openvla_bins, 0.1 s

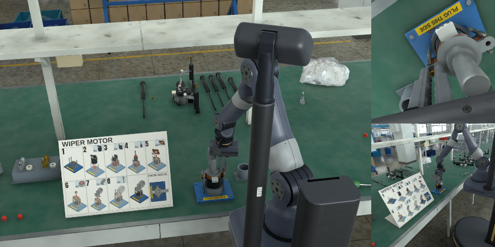R 151 177 1754, 2 85 53, -100 -3 9, 8. Base. Camera 1200, -2 -85 -53

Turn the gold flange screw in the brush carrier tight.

128 128 128 129 164 151 0 128 128 128
